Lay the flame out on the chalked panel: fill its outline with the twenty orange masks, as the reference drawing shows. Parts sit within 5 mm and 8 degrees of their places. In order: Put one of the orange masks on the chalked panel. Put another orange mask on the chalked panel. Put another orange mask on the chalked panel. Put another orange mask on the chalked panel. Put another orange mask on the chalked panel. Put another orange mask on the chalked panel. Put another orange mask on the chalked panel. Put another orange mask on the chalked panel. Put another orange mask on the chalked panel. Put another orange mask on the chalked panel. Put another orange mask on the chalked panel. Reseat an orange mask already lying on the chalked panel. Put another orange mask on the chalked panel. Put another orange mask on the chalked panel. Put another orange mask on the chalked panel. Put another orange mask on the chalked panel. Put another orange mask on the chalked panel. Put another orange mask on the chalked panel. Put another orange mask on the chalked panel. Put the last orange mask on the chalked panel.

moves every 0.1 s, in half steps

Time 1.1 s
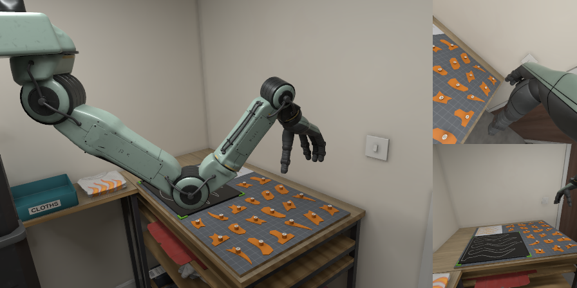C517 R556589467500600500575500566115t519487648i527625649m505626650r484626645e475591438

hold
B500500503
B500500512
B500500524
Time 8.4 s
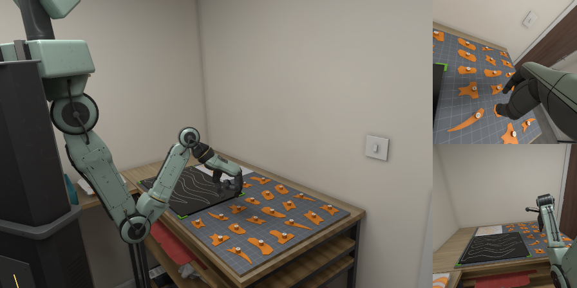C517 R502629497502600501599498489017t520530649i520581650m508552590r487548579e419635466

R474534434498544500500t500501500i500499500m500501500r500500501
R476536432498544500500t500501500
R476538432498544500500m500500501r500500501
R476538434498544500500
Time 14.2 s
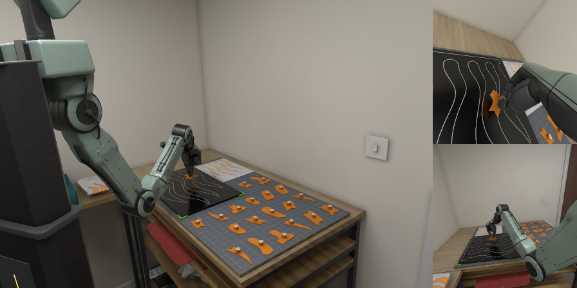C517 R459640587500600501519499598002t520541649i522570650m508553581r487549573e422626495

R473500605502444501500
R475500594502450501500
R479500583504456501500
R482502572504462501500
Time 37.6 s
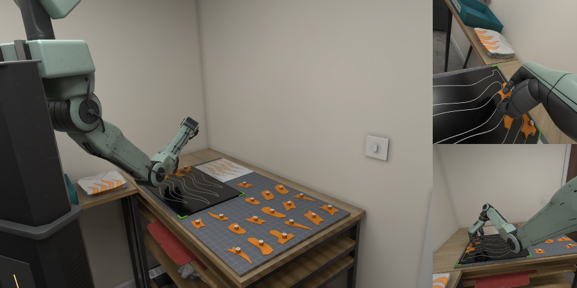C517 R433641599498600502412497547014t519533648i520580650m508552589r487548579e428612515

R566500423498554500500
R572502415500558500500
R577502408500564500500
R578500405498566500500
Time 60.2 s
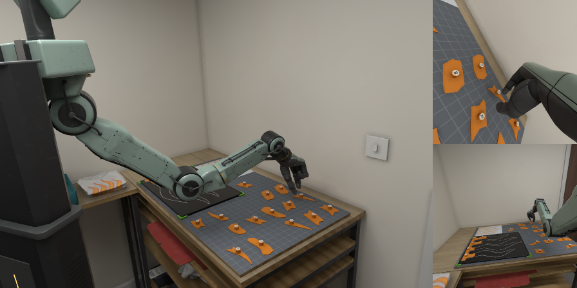C517 R574641528523596486560498580014t520533649i521579650m508552589r487549579e468606480

R593502431494532493500
R591506433494532493500
R577512443494528493500
R561514455496522493500
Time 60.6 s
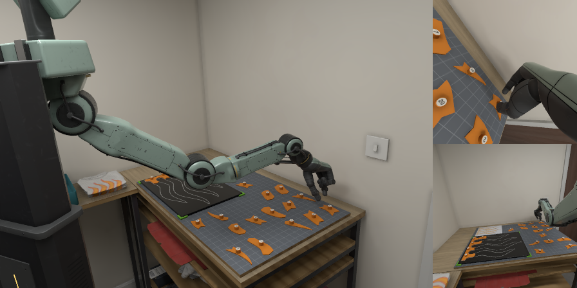C517 R593643513522595476577498564014t520533649i521579650m508552589r487549579e478594478

R537518475497514495500
R516516490
R504514499500502498500
R500510502
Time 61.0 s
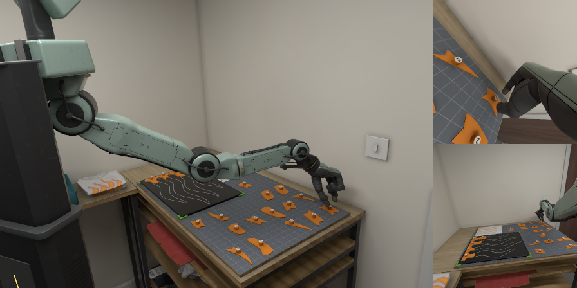C517 R598646508522594474581498559014t520533649i521579650m508552589r487549579e481590478

hold
hold
hold
hold
R499508502t500503500i500498500
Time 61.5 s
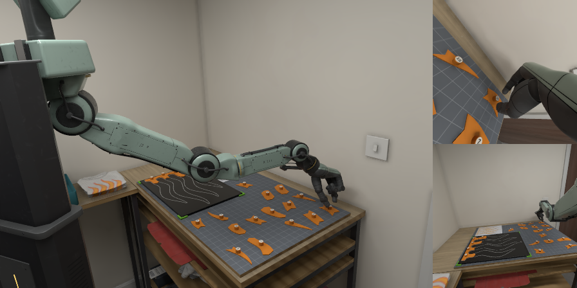C517 R598647509522594474581497559014t520533649i521579650m508552589r487549579e481590478

R497518505t500504499
R497520505t500506499i500496499m500500497r500500497
R499514502t500503500i500498500m500500501r500500501
R498508500t500503500i501496500m500500501r500500501
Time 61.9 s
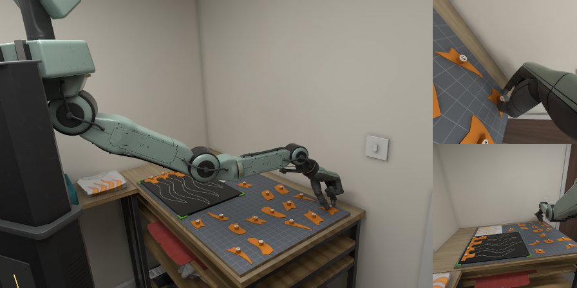C517 R598651509522594474581497559008t520537648i521576650m508552588r487549578e481590478

R500504500i500497501
R500502500t500503500i501496500
Ri500495500
Rt499503501
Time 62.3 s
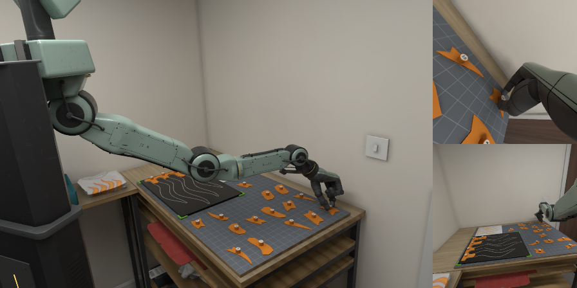C517 R598651509522594474581497559004t520539648i521572650m508552590r487549580e481590478

Rt500501500i500497499m500500499r500500499
Rt501503498i501496498m500500497r500500497
R500492500t501506498i501494498m500499496r500500496
R500480500i501494499m500500496
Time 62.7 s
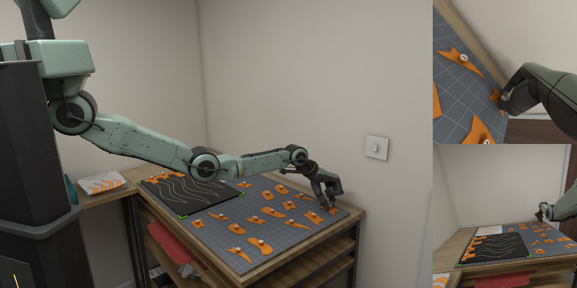C517 R598651509522594474581497559003t520540648i522571650m508552587r487549577e481590478

R496468501m500500496r500500497
R489460505m500500497r500500497
R472460519m500500497r500501497
R450464532500502500500
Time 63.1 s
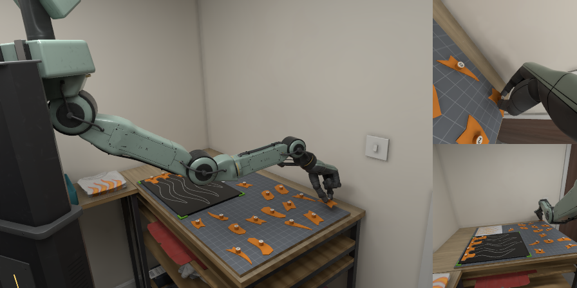C517 R595643511522594474581497559002t520540648i522570650m508552583r487549573e478594479

R429478546
R412490556
R402498562
R395500568499502502500
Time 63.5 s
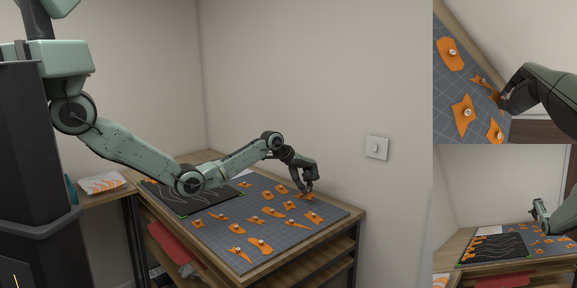C517 R577639523523594474581496558002t520540648i522570650m508552582r487550573e465607483

R393500568
R391500569500502502500
R391502569500504502500
R391502571
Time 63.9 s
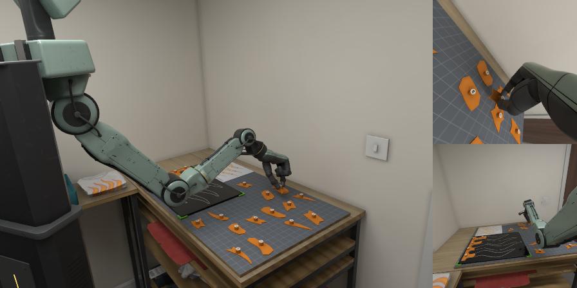C517 R553639538522594474582496557001t520540648i522570650m508552582r487550573e451616488

R391502571
R391502569
R391502569499502502500
R391500571
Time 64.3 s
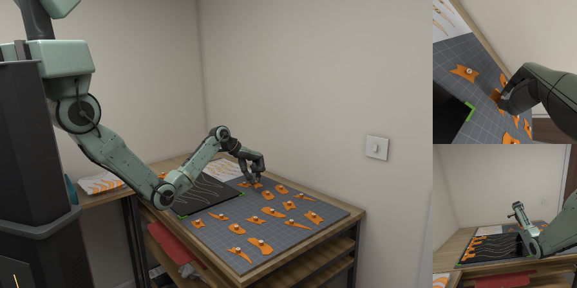C517 R529640553522594474583497556001t520541648i522570650m508552582r487550573e438621493

R391500571500502500500
R391500569500502500500
R391500569499502502500
R393500570499502502500
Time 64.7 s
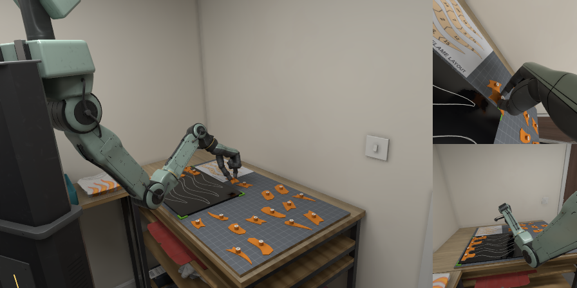C517 R508640566522594473584496555001t520541648i522570650m508552582r487550573e427623499

R393500570
R393500568500502502500
R392500567
R392500567
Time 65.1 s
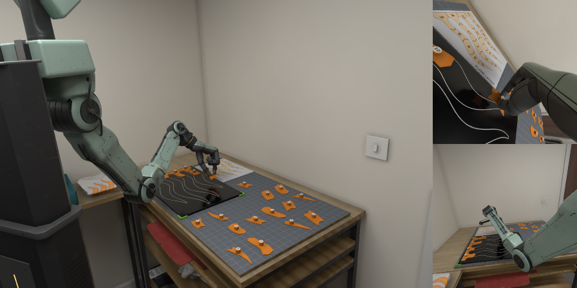C517 R481640583521594473584497553001t520541648i522570650m508552582r487550573e418621506

R395504568500502500500
R397510568
R409516558
R425522547
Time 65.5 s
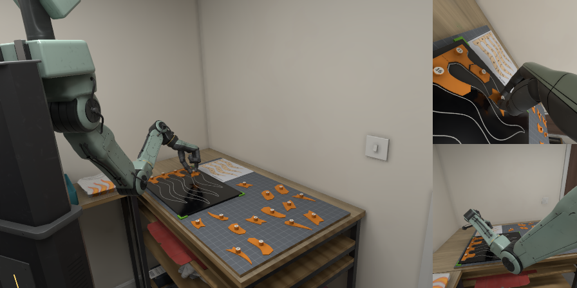C517 R458642598521594472585497553001t520541648i522570650m508552582r487550573e409617515

R452526530
R477526514
R493522506
R499516502
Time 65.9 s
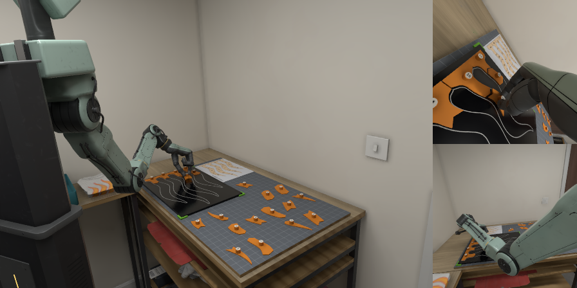C517 R451647602521594472585497553001t520541648i522570650m508552582r487550573e406616517

R500510500
R500508498
hold
hold
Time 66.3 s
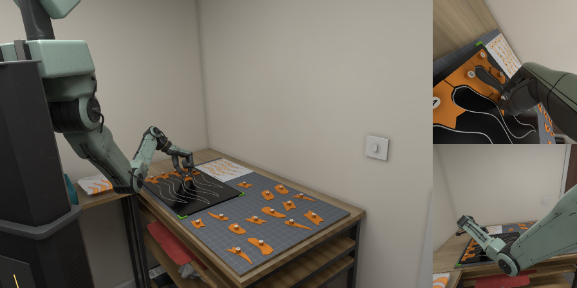C517 R451649602520594472585497553001t520541648i522570650m508552582r487550573e406617516

hold
R500500502500502500500
R500500502500504500500t500504499i500496499
R500500502t500501500i500499500
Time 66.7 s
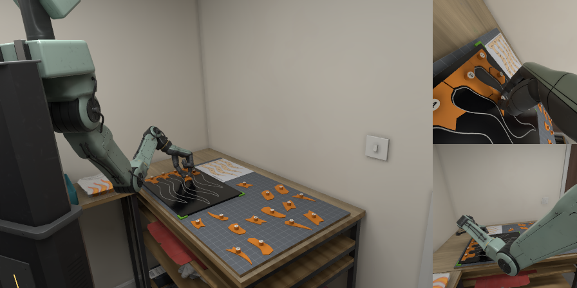C517 R451649602520594472586497551001t520541648i521570650m508552582r487550573e406616517

Rt500499500i500501500
hold
Rt500499500i500501500
Ri500501500
Rt501497500i500503500
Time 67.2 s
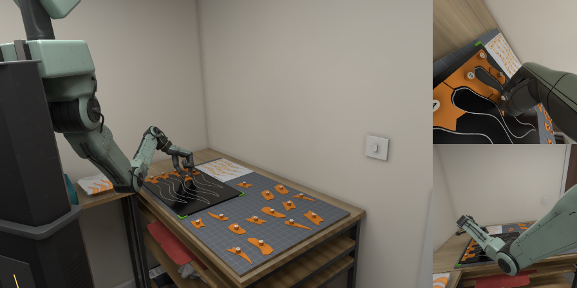C517 R451649602520594472586497551004t519539649i521571651m508552582r487550573e406616517

Rt501496500i500504500
Rt500497500
Rt499500500i499503500m500500503r500499503
Ri499501500m500499504r500499505
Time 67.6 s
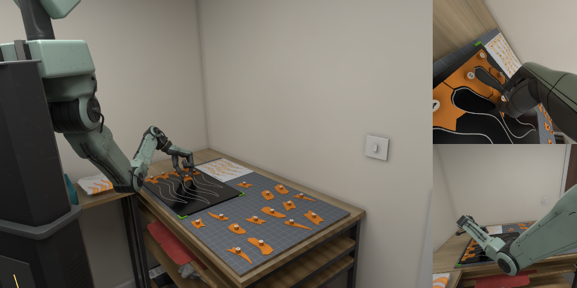C517 R451649602520594472586497551009t520536649i521575651m508552582r487549573e406616517

R500496500t500501500m500499504r500499506
R500492500t500499500i500501500m500500503
R500490500t500496500i499504500m500500503
R500488500r500500501
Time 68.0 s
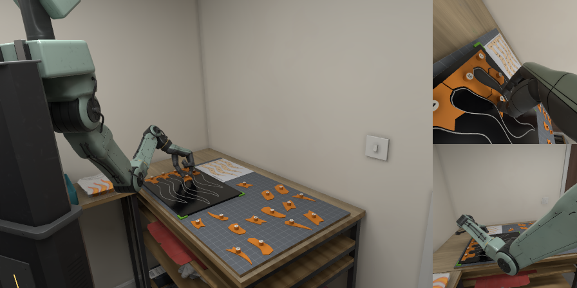C517 R451648602520594472586497551010t519535649i521577651m508551587r487548579e406616517

R501482498m499501502
R506476490m499501502
R517476469502500501500
R528480444505500503500
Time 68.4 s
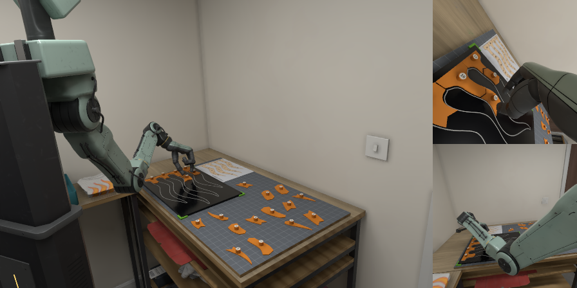C517 R452644601520594473586497551014t519533649i520580651m508552589r487548579e407617515

R542486416505500503500
R554492397505500503500
R560498387505500505500
R559500385505500505500
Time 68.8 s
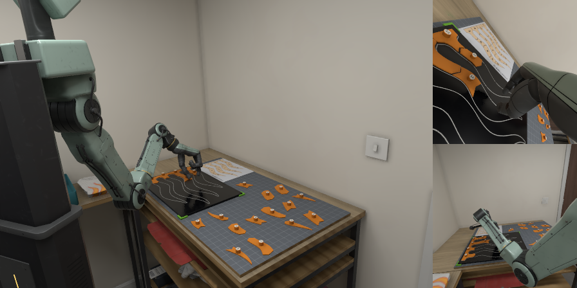C517 R464641578517596478586497552014t519533649i520580651m508552590r487548579e411627499

R559502383505500503500
R561502383505500503500
R561500385505502503500
R559500385505502503500
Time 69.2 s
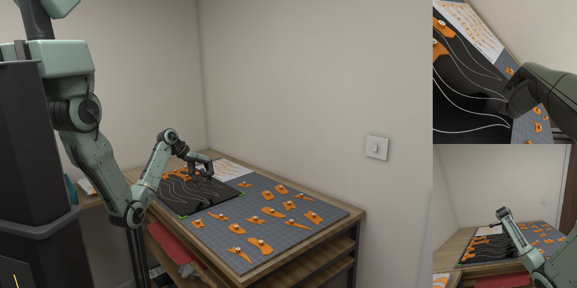C517 R477641553514598483586497551014t519533649i520580651m508552590r487548579e412634480

R558500388505500505500
R556500388505500505500
R555500393505500503500
R554500397502500501500
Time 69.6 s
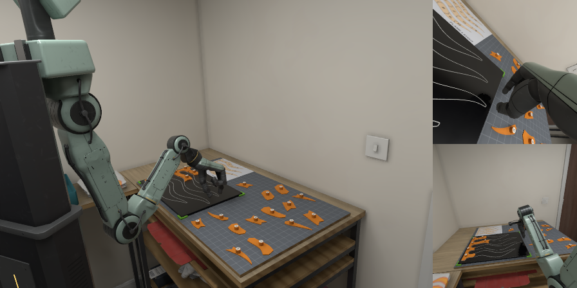C517 R489641528510599488586497552014t519533649i520580651m508552590r487548579e411636467

R553500401503500503500
R551500404505502503500
R549500404505502503500
R549500402505500503500
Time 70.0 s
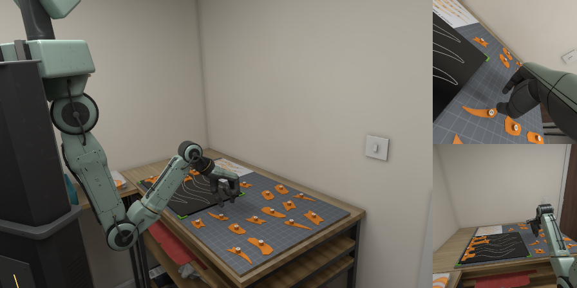C517 R501641507508599492586497551014t519533649i520580651m508552590r487548579e412637461

R549500402504500501500
R551500404502500501500
R551500402503500503500
R554502397505502503500
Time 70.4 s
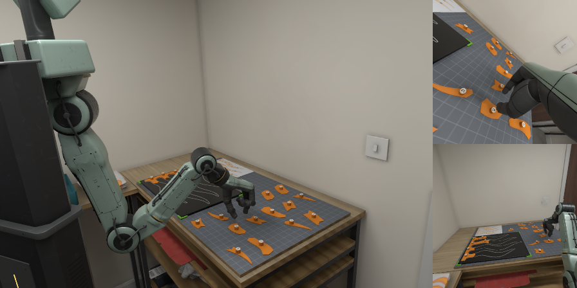C517 R512641485505600496585497552014t519533649i520580651m508552590r487548579e418636457

R557506392505502505500
R554510397505500503500
R545514413504500501500
R531516439502500501500
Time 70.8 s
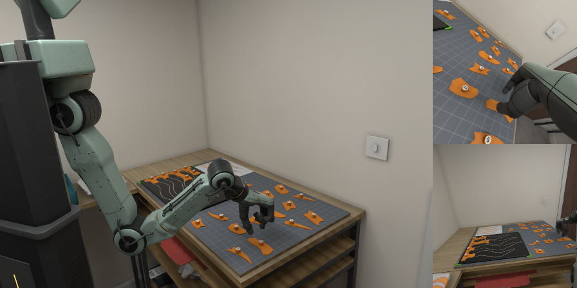C517 R523643463503600501586497552014t519533649i520580651m508552590r487548579e427634450

R515518468
R505516488
R501512498
R500506500
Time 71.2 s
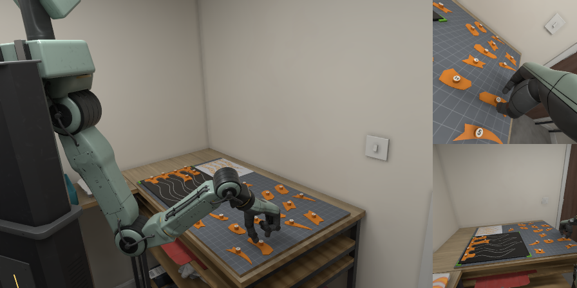C517 R525647458502600501586497552014t519533649i520580651m508552590r487548579e428634449

hold
hold
hold
R500502500
Re496492501
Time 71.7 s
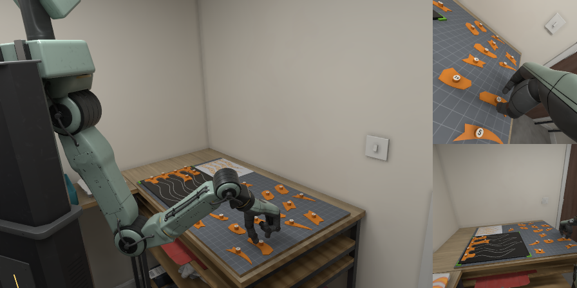C517 R525647458502600501586497552014t519533649i520580651m508552590r487548579e427634449

Re492484502
Re488478503
Re486476501
Re484470502
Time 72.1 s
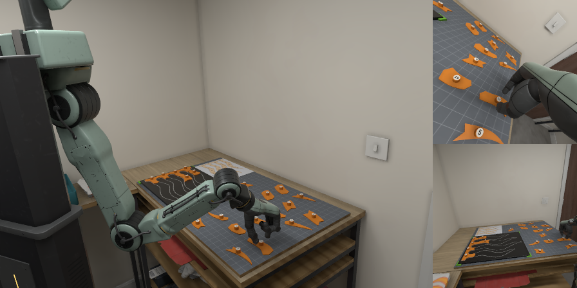C517 R525647458502600501586498552014t519533649i520580651m508552590r487548579e425629449

Re484466502
Re484466502
Re484468502
Re486470501
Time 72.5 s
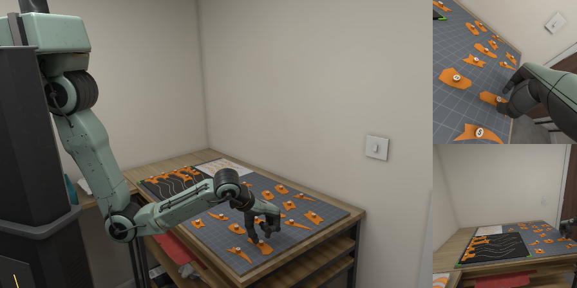C517 R525647458502600501586498552014t519533649i520580651m508552590r487548579e422622450

Re490472502
R500498500e492478502
Re494486501
hold
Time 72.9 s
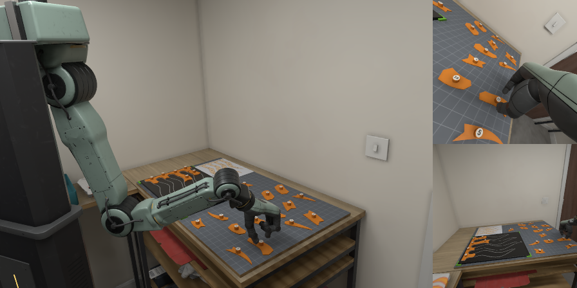C517 R525647458502600501586497552014t519533649i520580651m508552590r487548579e420617450

R498500500
hold
hold
R499506504t500501500i500497499
R499514506t500504500i500495499
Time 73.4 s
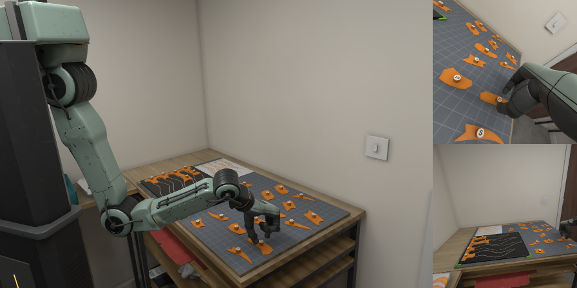C517 R525648459502600501586497552013t519533649i520579650m508552590r487548579e420617450

R499518504i501495499m500500499
R500514502t500501500i500499500m500501500
R500508500t500503500i500498500
R500504500t500504500i500497500m500500501
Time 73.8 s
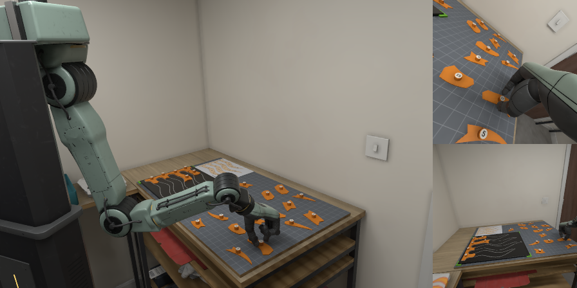C517 R525651459502600501586497552008t519537649i521576650m508553590r487548579e419617451

Ri500496500
Rt500505500i500496500
Rt500504500i500496500
Rt500502499i500499499m500500499
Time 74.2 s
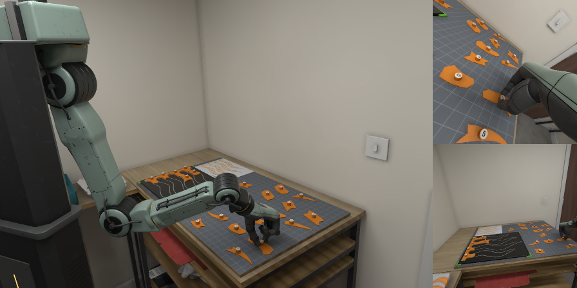C517 R525651459502600501586497552003t519541649i521572650m508552590r487548579e418617451

R500498500t501503499i501497499m500500496r500500497
R500490500r500500496
R500480500t500505499i500495499m500500496
R499468502i500495499m500500496r500500497
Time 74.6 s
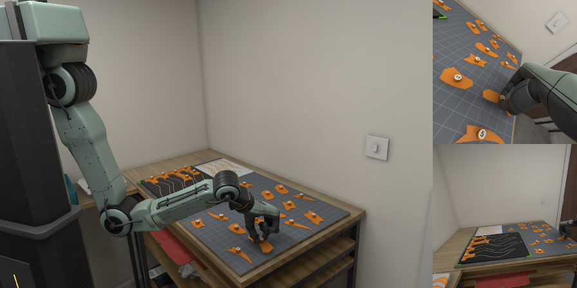C517 R525648459502600501586497551002t520541649i521572650m508553586r487548576e419617451

R494460510m500500496r500501497
R484460526m500500496
R470466546r500501498
R453478571500498502500
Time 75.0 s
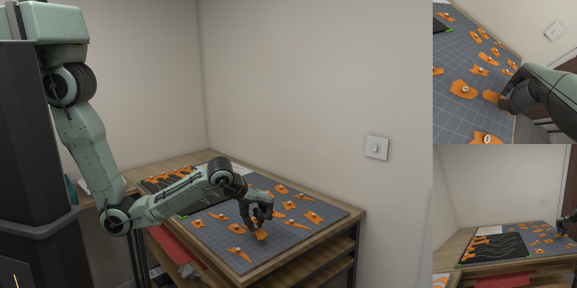C517 R520640467503600501586497552002t519541649i521571650m508553581r487550573e418618452

R441488590
R437496597500498500500
R435500600502496500500
R433500600
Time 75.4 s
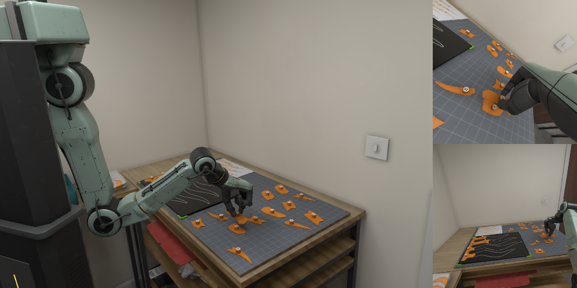C517 R506639489503600501585497553002t519541649i521571650m508553581r487550572e406619455

R435500598500498502500
R437500597500496502500
R437500597
R438500595502498500500
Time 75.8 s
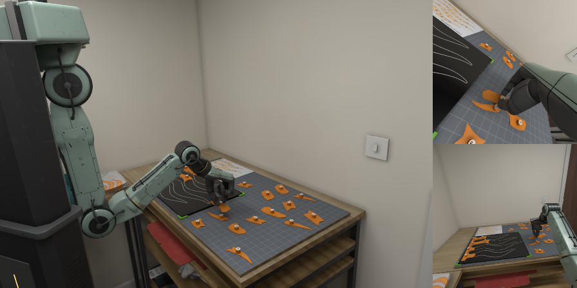C517 R492639510502600501584498555002t519541649i521571650m508553581r487550572e399620454

R438500595502498500500
R438500595502496501500
R438500595
R439500597
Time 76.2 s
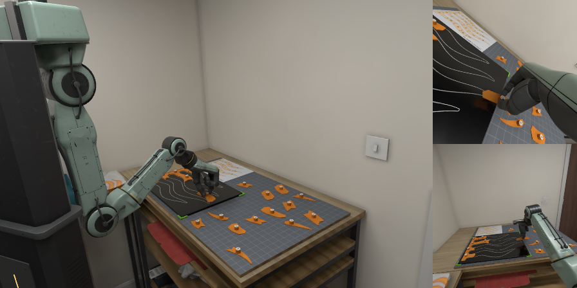C517 R478639532502600501583497556001t519541649i521571650m508553581r487550572e399620455

R435500600502496501500
R435498600
R435500600
R436500602500496502500
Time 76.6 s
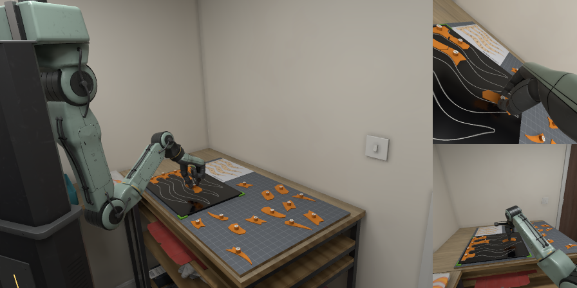C517 R463639554502600501582497558001t519541649i521571650m508553581r487550572e403619462

R436498602
R435498600502496500500
R435500600
R435502600
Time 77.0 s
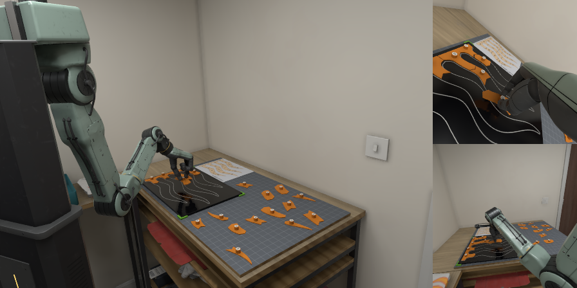C517 R449639576503600501580497559001t519541649i521571650m508553581r487550572e405617476

R437506597500496502500
R444516585
R455522570
R470524546
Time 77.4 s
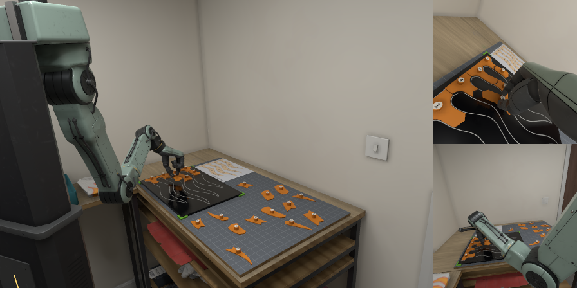C517 R437643594502600501580498561001t519541649i521571650m508553581r487550572e403613489

R485524524
R496522507t501505499
R500516500502498500500
R502510500
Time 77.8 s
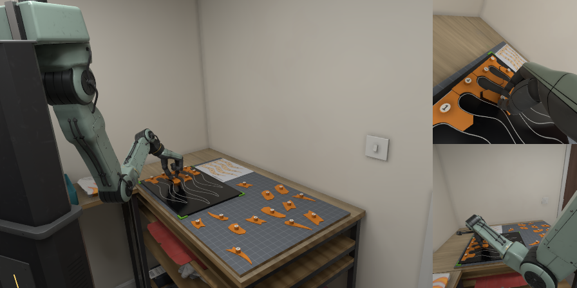C517 R436647596502600501579497561001t520542649i521571650m508553581r487550572e403612491

R502508500
hold
hold
hold
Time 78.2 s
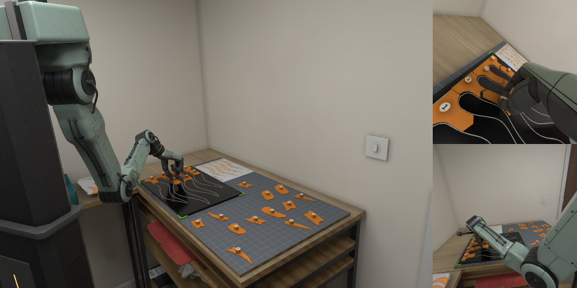C517 R436648596502600502579497561001t520542649i521571650m508553581r487550572e403613490

R499498502500494500500
R497496505500488500500t501503499i500498499
Rt500501500i500499500
R500498502502496500500t500499500i500501500
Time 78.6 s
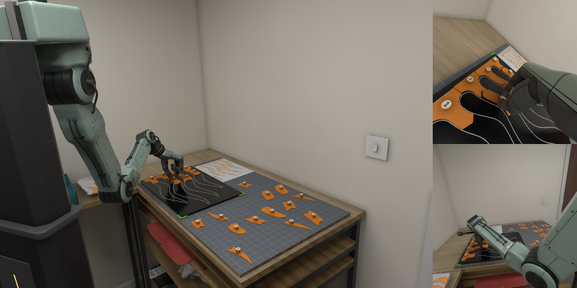C517 R436648597502600502575497566002t520541649i521571650m508553581r487550572e403613490

hold
Rt500499500i500501500
Rt500499500i500501500
Rt500496500i499503500m500500501r500500501
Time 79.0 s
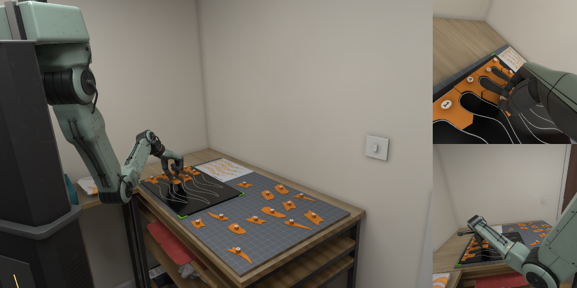C517 R436648597502600503575497566003t520540649i521572650m508553581r487550572e403613489

Rm500499504r500499504
Ri499503500m500500506r500499505
Ri500502500m500500506r500499505
Rm500500503r500500504
